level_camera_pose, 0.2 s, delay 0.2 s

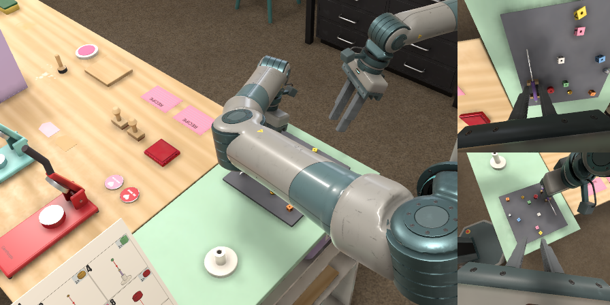R 206 892 943, -38 92 -10, -25 0 97, 36. L -18 1001 925, -24 94 -25, 72 0 -69, 24. Base. Camera 1833, -6 72 69, 100 8 0
R551723486462592490475500597036 L495750481476594475572500431024 B500500500

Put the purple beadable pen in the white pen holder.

L495751481476594475572500431000
